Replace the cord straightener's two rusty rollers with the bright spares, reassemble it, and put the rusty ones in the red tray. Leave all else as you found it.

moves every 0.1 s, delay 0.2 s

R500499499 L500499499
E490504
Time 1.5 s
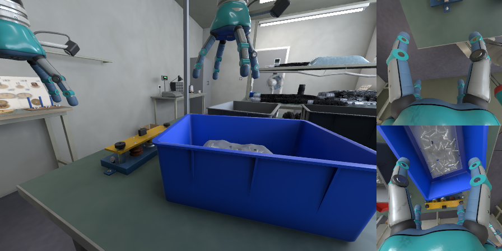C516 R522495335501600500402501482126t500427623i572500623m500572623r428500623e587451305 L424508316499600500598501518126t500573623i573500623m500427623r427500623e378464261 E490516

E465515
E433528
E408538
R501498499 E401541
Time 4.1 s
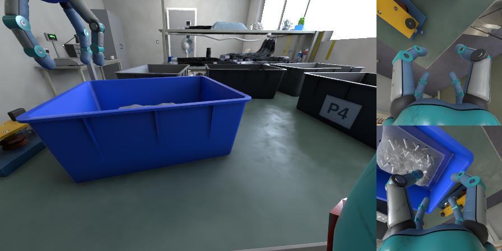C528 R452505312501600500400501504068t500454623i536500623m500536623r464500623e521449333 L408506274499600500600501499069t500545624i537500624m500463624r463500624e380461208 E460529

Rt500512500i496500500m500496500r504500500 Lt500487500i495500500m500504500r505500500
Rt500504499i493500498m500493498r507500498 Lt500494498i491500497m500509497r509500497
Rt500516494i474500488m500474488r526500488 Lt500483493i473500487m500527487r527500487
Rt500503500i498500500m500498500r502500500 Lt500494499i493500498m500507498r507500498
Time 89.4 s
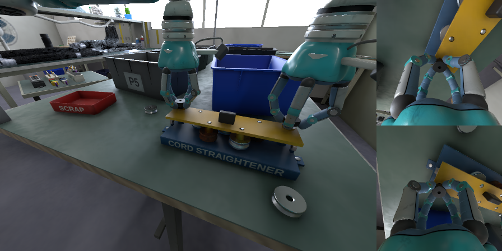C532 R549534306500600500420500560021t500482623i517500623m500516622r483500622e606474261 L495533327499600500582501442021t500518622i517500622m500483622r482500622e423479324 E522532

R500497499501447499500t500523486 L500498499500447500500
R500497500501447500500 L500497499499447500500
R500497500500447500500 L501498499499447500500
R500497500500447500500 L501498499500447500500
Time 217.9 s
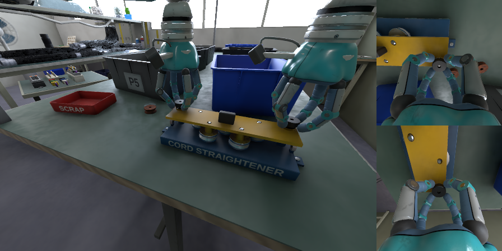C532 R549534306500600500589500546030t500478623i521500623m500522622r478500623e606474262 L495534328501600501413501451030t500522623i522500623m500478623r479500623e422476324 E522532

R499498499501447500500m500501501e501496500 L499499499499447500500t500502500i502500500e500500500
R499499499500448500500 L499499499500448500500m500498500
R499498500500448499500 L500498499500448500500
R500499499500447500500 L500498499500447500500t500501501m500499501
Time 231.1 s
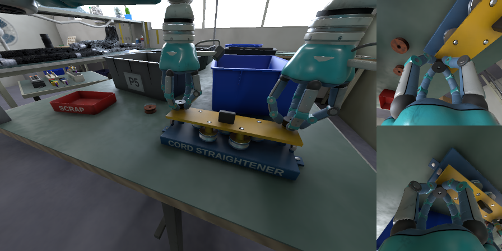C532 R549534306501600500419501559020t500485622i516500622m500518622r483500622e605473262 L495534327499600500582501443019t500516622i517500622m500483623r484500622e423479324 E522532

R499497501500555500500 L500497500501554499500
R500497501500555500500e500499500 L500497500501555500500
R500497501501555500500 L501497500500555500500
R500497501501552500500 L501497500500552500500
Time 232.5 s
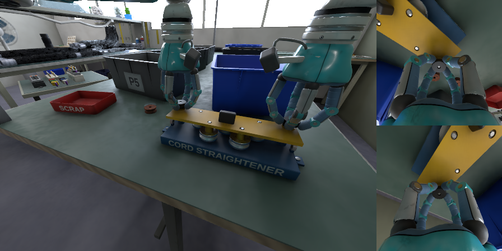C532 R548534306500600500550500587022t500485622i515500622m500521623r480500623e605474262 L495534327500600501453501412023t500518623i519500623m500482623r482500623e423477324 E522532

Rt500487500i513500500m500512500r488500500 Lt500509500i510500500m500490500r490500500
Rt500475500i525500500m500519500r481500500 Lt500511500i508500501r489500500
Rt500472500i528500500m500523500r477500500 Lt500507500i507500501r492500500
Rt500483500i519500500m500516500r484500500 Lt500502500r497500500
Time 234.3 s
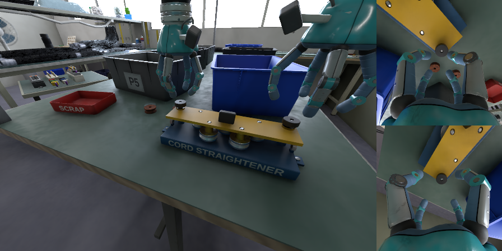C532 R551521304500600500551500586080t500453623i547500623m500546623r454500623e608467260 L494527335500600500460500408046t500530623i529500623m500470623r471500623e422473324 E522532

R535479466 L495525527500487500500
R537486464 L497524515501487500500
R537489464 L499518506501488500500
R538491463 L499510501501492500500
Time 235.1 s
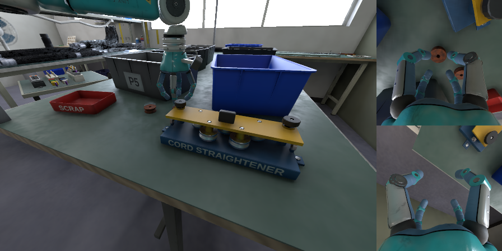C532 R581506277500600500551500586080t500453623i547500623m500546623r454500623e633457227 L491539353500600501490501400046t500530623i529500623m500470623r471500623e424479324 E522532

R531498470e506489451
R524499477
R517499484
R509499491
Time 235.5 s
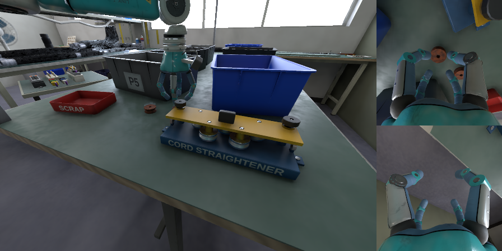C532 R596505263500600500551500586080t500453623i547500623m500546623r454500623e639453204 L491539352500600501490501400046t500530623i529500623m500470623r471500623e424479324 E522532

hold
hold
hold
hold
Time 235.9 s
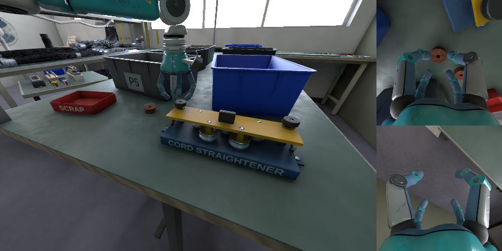C532 R601505258500600500551500586080t500453623i547500623m500546623r454500623e639452197 L491539352500600501490501400046t500530623i529500623m500470623r471500623e425479324 E522532

Le499495500
Le500486501
Le503480502
Le502479501
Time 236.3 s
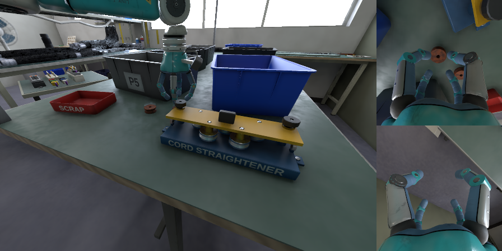C532 R601505258500600500551501586080t500453623i547500623m500546623r454500623e639452197 L491540352500600501490501400046t500530623i529500623m500470623r471500623e425478324 E522532

Le505478501
Le505477500
L500497500e505477499
Le506480499
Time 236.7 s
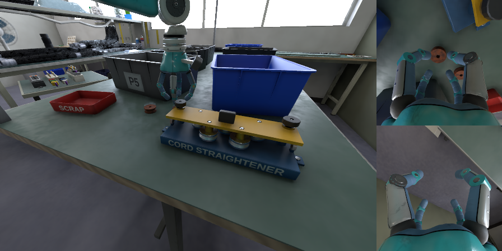C532 R601505258500600499551501586080t500453623i547500623m500546623r454500623e639452197 L491540352500600501490501400046t500530623i529500623m500470623r471500623e426469325 E522532

hold
hold
hold
L500500500
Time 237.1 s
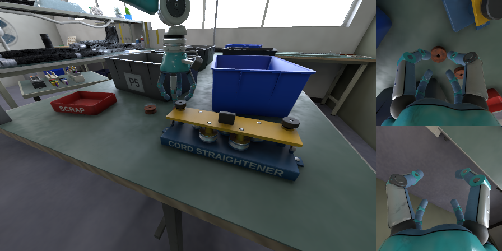C532 R601506258500600499551501586080t500453623i547500623m500546623r454500623e639452197 L491540352500600501490501400046t500530623i529500623m500470623r471500623e428462325 E522532

L500505500
L500512500
L500517500
L501518500
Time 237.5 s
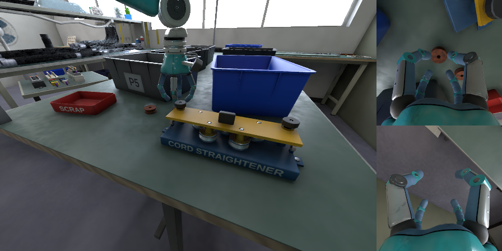C532 R600506258500600500551501586080t500453623i547500623m500546623r454500623e639452197 L491542353500600501490501400046t500530623i529500623m500470623r471500623e429463325 E522532

L500515500
L500511499
L500505499
hold
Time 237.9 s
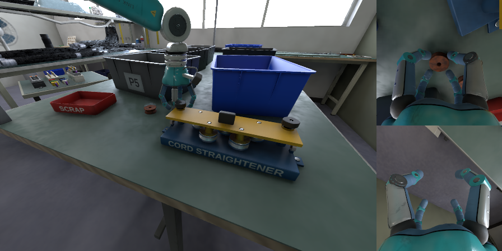C532 R601506258500600500551501586080t500453623i547500623m500546623r454500623e639452197 L492549353500600500490500400046t500530623i529500623m500470623r471500623e430468325 E522532

hold
L499499499t500495500i497500501m500504500r503500501
Lt500494500i496500501m500505500r504500501
Lt500494500i495500500m500505500r504500500
Lt500494500i494500500m500505500r506500500
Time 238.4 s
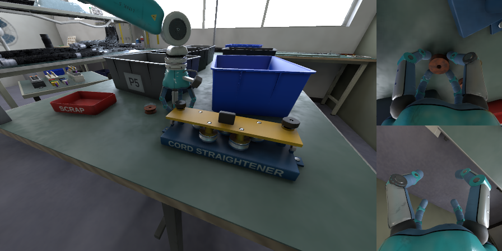C532 R601506258500600500551501586080t500453623i547500623m500546623r454500623e639452197 L492550353500600501490501400044t500529623i529500623m500471623r471500623e430469325 E522532

Lt500500499i498500500m500505500r506500500
Lt500500499m500501500r505500500
Lt500493497i491500496m500507497r506500497
Lt500483493i479500490m500519491r518500491
Lt500480492i474500487m500524488r523500488
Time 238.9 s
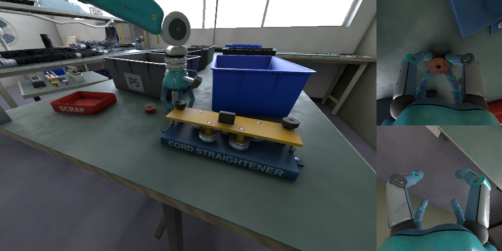C532 R601506258500600500551501586080t500453623i547500623m500546623r454500623e639452197 L492550353500600501490501400037t500525623i526500624m500475624r476500624e430469325 E522532

Lt500482492
L500496499
L499488499500497500500i476500489
L496477499500494500500
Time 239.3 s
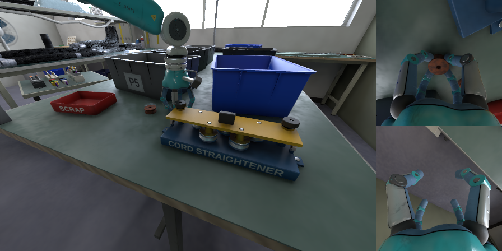C532 R601506258500600499551501586080t500453623i547500623m500546623r454500623e639452197 L491550353500600501490501400033t500523623i524500623m500476623r478500623e430469325 E522532

L485469498500491500500e484478498
L473467498500490499500t500482491i475500487m500525487r523500487
L459475496500489500500t500480490i472500485m500528485r526500485
L450484495500489500500t500477488i469500482m500530483r529500483
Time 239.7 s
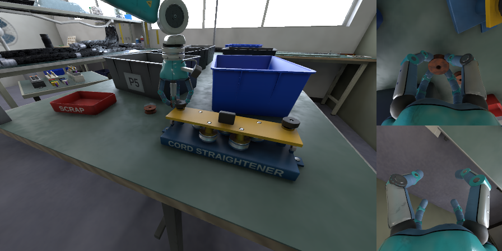C532 R600506258500600499551501586080t500453623i547500623m500546623r454500623e639452197 L489543352499600501498501400033t500523623i524500623m500476623r478500623e427463325 E522532

L446493496500489500500i468500481m500531481r530500482
L445497498500489500500
L445498501500489500500m500531482
L445498504500488500500
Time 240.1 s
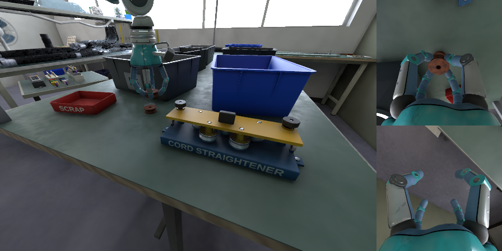C532 R601506258500600500551501586080t500453623i547500623m500546623r454500623e639452197 L469536351500600501514501401032t500522623i524500623m500477623r478500622e408457320 E522532

L446499508500488500500e469495481
L447499511500489501500e475496483
L448498515500489501500e478498484
L448498517500489500500e481501486
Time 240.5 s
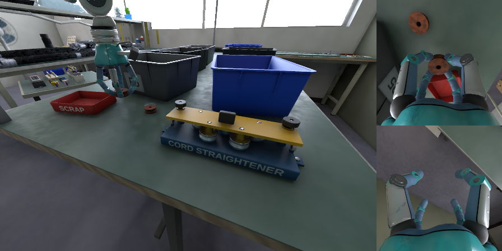C532 R600505258500600499551501586080t500453623i547500623m500546623r454500623e639452197 L446536353500600501531501405032t500522623i524500623m500477623r478500622e392455312 E522532

L451498517500489500500e486501489
L457498516500489500500e490501492
L469502512500489500500
L479505507500490501500
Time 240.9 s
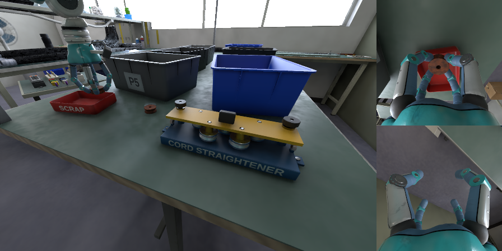C532 R601505258500600500551501586080t500453623i547500623m500546623r454500623e639452197 L424535360500600501547501412032t500522623i524500623m500477623r478500622e384454306 E522532

L490504503500494501500
L498500501501497500500
L501498499
hold
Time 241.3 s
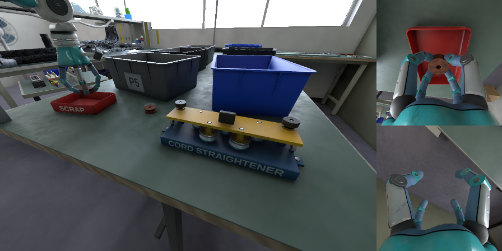C532 R601506258500600499551501586080t500453623i547500623m500546623r454500623e639452197 L414538364499600500558501419032t500522623i524500623m500477623r478500622e382456305 E522532

L501498499
L505501498500501500500
L510504497
L507511497
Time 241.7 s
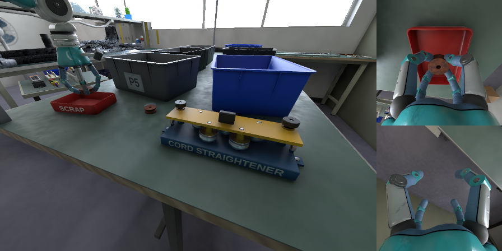C532 R601506258500600500551501586080t500453623i547500623m500546623r454500623e639452197 L414538364499600501559501419032t500522623i524500623m500477623r478500622e382456305 E522532

L502517499
L500520500
L500519500
L500513499
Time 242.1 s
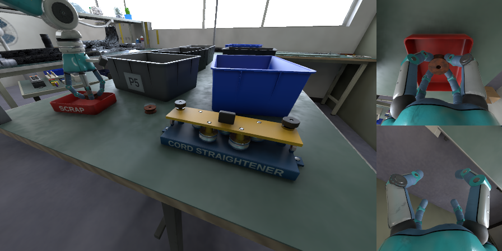C532 R600506258500600500551501586080t500453623i547500623m500546623r454500623e639452197 L417543363499600501558501419032t500522623i524500623m500477623r478500622e384458306 E522532

L500506499
L499501499
hold
hold
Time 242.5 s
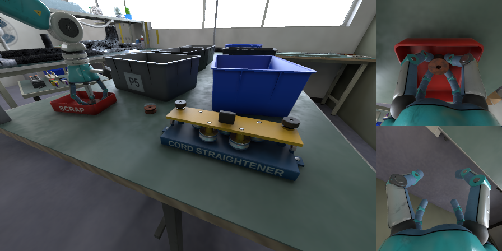C532 R600506258500600500551501586080t500453623i547500623m500546623r454500623e639452197 L417549363499600501558501419032t500522623i524500623m500477623r478500622e385461308 E522532

hold
Lt500488495i482500493m501517493r516500493
Lt500501500i499500500m500501500r501500500
Lt500501500i501500500m500499500r499500500
Lt500502500i502500500m500498500r498500500
Lt500503499i503500499m500497499r497500499
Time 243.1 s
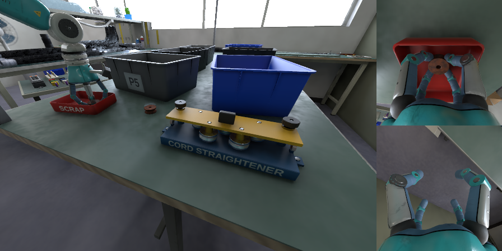C532 R601506258500600500551501586080t500453623i547500623m500546623r454500623e639452197 L417549363499600501558501419034t500523623i525500624m500476623r477500623e385461308 E522532

Lt500505500i504500500m500496500r495500500
Li504500500m500496500
Li502500500m500498500
Lm500499500
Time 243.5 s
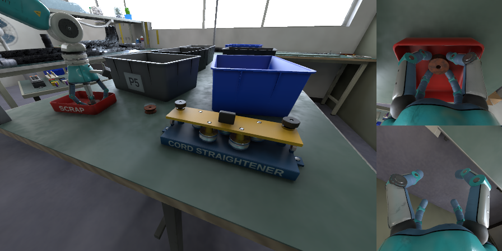C532 R601506258500600500551501586080t500453623i547500623m500546623r454500623e639452197 L417549363499600501558501419041t500527623i528500623m500473623r474500623e385461308 E522532

L500498500
L500497500
L500496499
L500491499
L500484499
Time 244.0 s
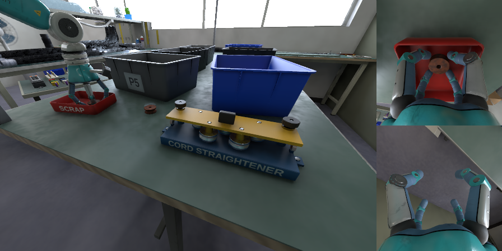C532 R601506258500600500551501586080t500453623i547500623m500546623r454500623e639452197 L417549363499600501558501419045t500530623i530500623m500471623r471500623e385461308 E522532

L502475499
L503466499
L514466497
L530475494e509487504
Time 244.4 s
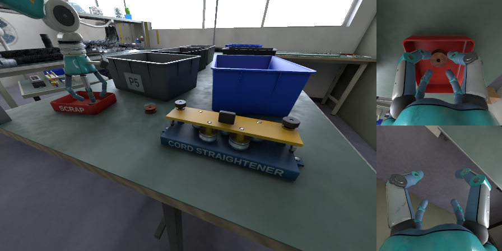C532 R601506258500600499551501586080t500453623i547500623m500546623r454500623e639452197 L418541363499600501558501419045t500530623i530500623m500471623r471500623e384458306 E522532

L543485492
L548492492
L549497491
L548499491
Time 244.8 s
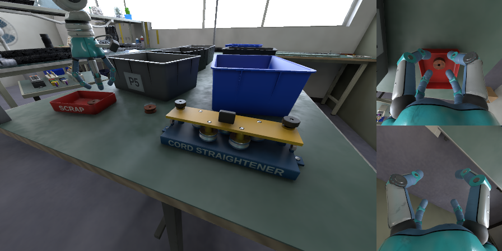C532 R600505258500600500551501586080t500453623i547500623m500546623r454500623e639452197 L431532360499600501558501419045t500530623i530500623m500471623r471500623e386453307 E522532

L548500491
L549501491
L545504491499500499500
L539509493e528505513
